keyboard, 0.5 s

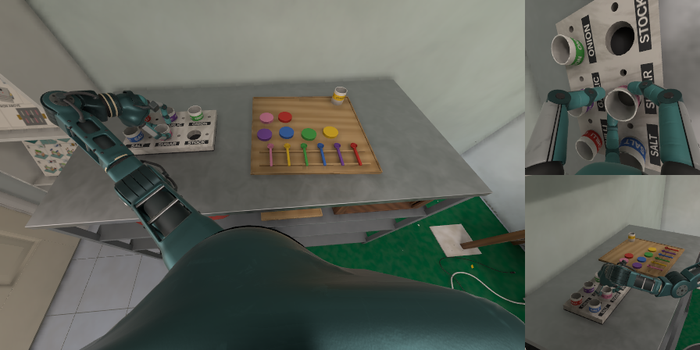R -347 430 479, 30 88 37, -55 47 -69, 44, tips 0 -21 148, 30 17 152, -30 17 152. Base. Camera 496, 0 84 54, 100 0 0

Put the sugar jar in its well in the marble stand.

> z25 thumb 0 -22 5 index 26 14 8 middle -26 15 8
